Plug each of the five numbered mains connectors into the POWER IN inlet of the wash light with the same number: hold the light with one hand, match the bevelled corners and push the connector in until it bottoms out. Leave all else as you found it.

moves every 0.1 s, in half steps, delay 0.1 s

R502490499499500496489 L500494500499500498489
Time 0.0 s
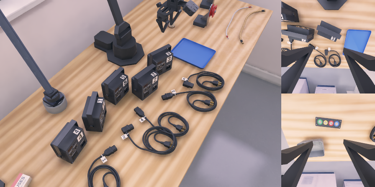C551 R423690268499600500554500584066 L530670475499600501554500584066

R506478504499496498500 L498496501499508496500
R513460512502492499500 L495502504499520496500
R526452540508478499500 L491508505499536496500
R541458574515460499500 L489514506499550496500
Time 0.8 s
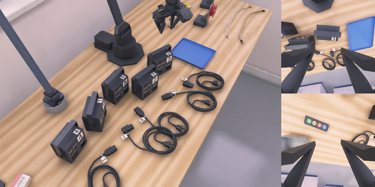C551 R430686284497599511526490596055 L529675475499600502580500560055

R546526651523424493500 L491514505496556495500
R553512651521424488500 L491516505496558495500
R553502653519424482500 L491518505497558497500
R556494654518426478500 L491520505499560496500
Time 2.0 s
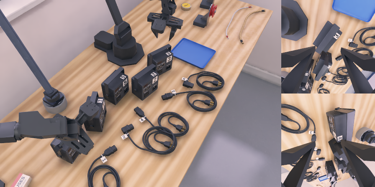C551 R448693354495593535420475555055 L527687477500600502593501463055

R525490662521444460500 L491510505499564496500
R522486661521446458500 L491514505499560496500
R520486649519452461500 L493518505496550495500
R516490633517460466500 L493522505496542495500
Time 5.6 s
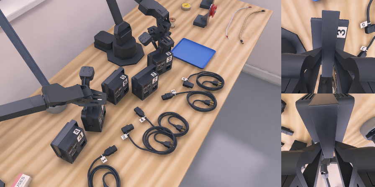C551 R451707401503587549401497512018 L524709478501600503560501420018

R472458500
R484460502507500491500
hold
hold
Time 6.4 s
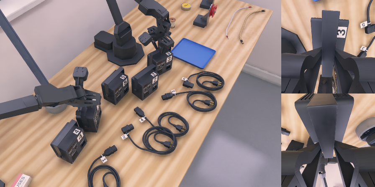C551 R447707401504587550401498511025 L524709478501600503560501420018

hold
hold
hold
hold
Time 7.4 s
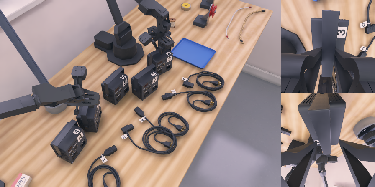C551 R446702399503586550401497511048 L524708478501600503560501420018

R481342512517514489500 L521400481496502495500
R484362515517514489500 L531386469496506495500
R487382511515512488500 L539382455496508495500
R496398501512512487500 L546394440496510495500
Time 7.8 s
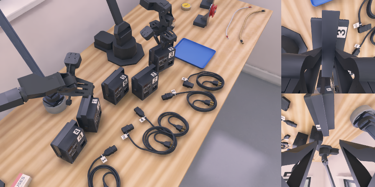C551 R444685400508584554402497519048 L526698476501600502560501420018

R502408493510512488500 L552406429497510497500
R505414485508514488500 L554420417497510497500
R507416480508514488500 L553430407497508497500
R511416472508516486500 L545440393
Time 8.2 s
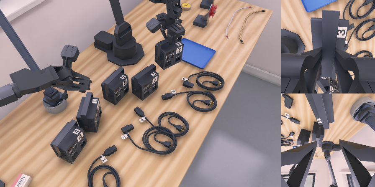C551 R445678400512582556403498525048 L534684467502600502556501417017

R515416466508516486500 L532450381496498495500
R519416461507518485500 L505462372494488496500
R522414457505518485500 L474474369494480496500
R522414455505520485500 L443486372492474497500
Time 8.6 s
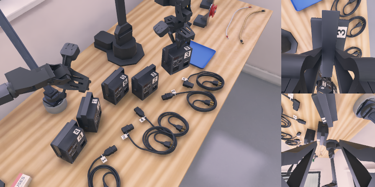C551 R447673396518582555406499533048 L539678450502600502557500418018

R520414456505520485500 L419494377492472497500
R516416458507520485500 L409506383492476497500
R511416462507518485500 L405516389492484497500
R509416467507516485500 L407526390492494497500
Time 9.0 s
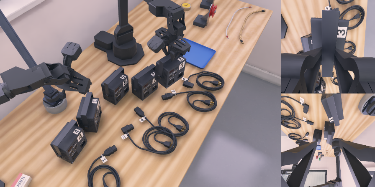C551 R451669391525582552409501542048 L531679434502600501568500427018

R506414470510516486500 L410532391492504497500
R503414473510516486500 L406536392490510497500
R500414477510516486500 L402534398490514497500
R498414477510514486500 L393524408
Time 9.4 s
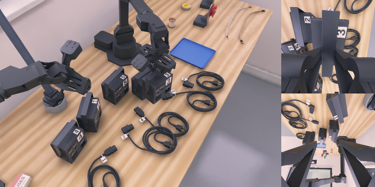C551 R454663387532580550414503551048 L515687416502600501571499430018

R498414477510514486500 L382514419491506499500
R498416477511514485500 L371502435491496499500
R497416475511514485500 L364496451491490499500
R499416475511516485500 L365510472494484500500
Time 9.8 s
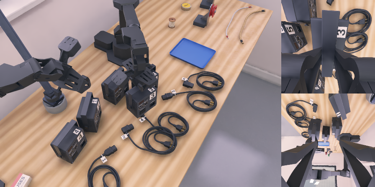C551 R455658385537578549418503557048 L499693404502600500569498428018

R500414472511516485500 L374530488496482500500
R500418472511514485500 L401554499498484501500
R498424473510512486500 L432572506500490500500
R495430476508510486500 L462572508500494500500
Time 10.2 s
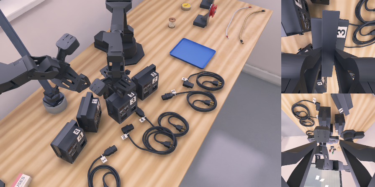C551 R456653382542577549422503563048 L481697401502600499575498434018

R495436481 L481562507500498500500
L491538505
L494516502
hold
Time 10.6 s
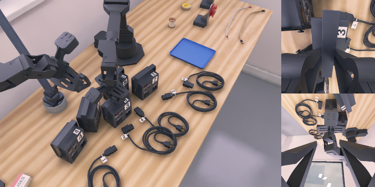C551 R458650380546575548425504566048 L475709403503600501577499437017

hold
L492514501501500502531
hold
hold
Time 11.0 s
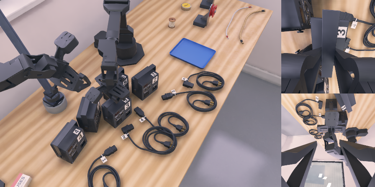C551 R458649380546575548425504566048 L475709403503600500577498437017

L491512504503500501500
hold
hold
R488454490505502490500
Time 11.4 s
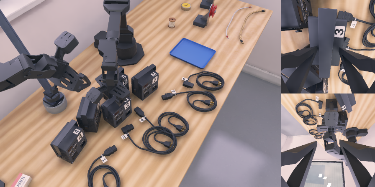C551 R458649380546575548425504566048 L475709402503600499578497437047

hold
hold
hold
R496486501502500495507 L496460501496500501497
R506516511500500500500 L503414503491504505500
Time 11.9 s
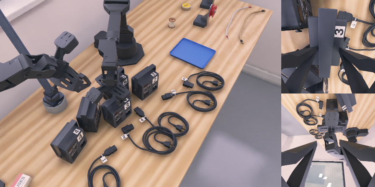C551 R458649380546575547425504566048 L475709402503600499578497437047

R515540522499500503500 L513382518494514513500
R521562533500498504500 L529370536497524525500
R526576540 L551396556501534536500
R524578542501498502500 L574440566504538544500
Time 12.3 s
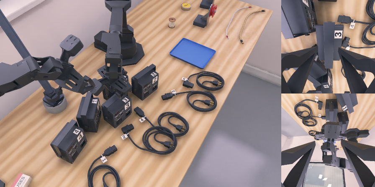C551 R460654382546576547425504566055 L476701405497600502573503432044

R524574540 L602488556503534542500
R521570539501498502500 L622522546503524537500
R522566536 L631536536499516530500
R520566537 L635550535495512527500
